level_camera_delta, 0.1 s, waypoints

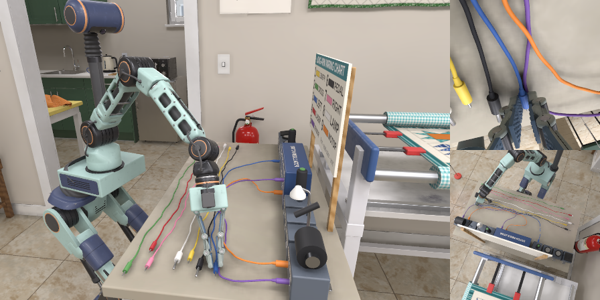R -28 522 614, 11 86 -50, 99 -9 5, 11. Base. Camera 548, 0 35 94, 100 0 0

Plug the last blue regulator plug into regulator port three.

R499479502500500501489 B501500500
